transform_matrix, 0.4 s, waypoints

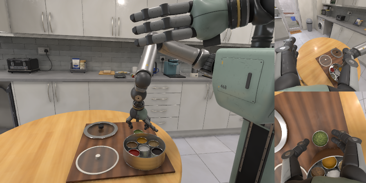R 472 -247 831, -10 -33 -94, -96 29 0, 62, tips 0 -41 145, 23 39 147, 0 39 147, -23 101 131. L 538 158 1287, 77 -60 -23, -61 -79 0, 126, tips 0 76 145, 23 -74 147, 0 -74 147, -23 -74 147. Base. Camera 650 519 1249, -20 -94 -26, -98 20 3
right matrix: -0.274 -0.956 -0.102 0.472 -0.896 0.293 -0.332 -0.247 0.348 0.001 -0.938 0.831; gripper: 0.062; thumb: 0.000 -0.041 0.145; index: 0.023 0.039 0.147; middle: 0.000 0.039 0.147; ring: -0.023 0.101 0.131
left matrix: 0.182 -0.613 0.769 0.538 -0.144 -0.790 -0.596 0.158 0.973 -0.002 -0.232 1.287; gripper: 0.126; thumb: 0.000 0.076 0.145; index: 0.023 -0.074 0.147; middle: 0.000 -0.074 0.147; ring: -0.023 -0.074 0.147
base: 0.000 0.000 0.000

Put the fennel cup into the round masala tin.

right matrix: -0.268 -0.958 -0.101 0.473 -0.898 0.286 -0.333 -0.247 0.348 0.001 -0.938 0.804; gripper: 0.053; thumb: 0.000 -0.036 0.145; index: 0.023 0.034 0.147; middle: 0.000 0.034 0.147; ring: -0.023 0.103 0.129
left matrix: 0.183 -0.613 0.768 0.538 -0.145 -0.790 -0.596 0.157 0.972 -0.002 -0.233 1.287
